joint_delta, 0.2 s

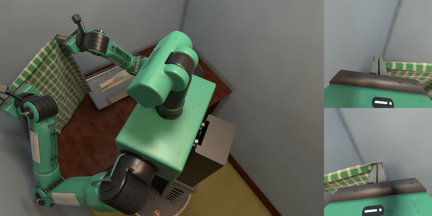R joints 47 17 -29 131 1 -101 34, 613 -159 1361, 95 -1 -30, -1 -100 0, 2. L joints 46 16 -28 131 1 -101 32, 610 157 1359, 95 -1 -31, -1 -100 0, 2. Torso joints 809. Base. Camera -5 300 1996, 13 -48 -87, -91 -41 9

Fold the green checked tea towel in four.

R500500500500499500500501 L500500500500499500500501 B500500500
